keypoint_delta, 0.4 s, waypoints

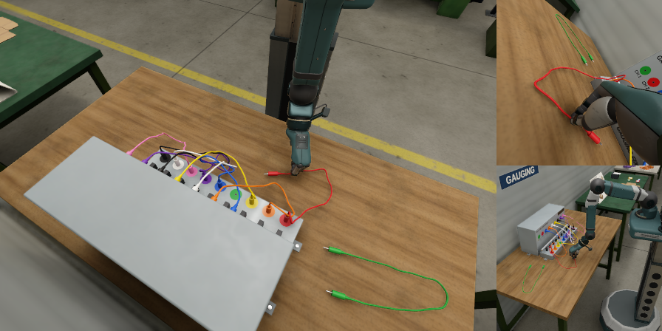R 133 612 384, -12 99 -2, 5 -2 -100, 0, tips 15 44 124, 18 53 126, 7 44 66. Camera 1447, -1 83 55, 100 1 0

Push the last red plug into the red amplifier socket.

R501501521520502506517503506t502512496i502485494m500501496
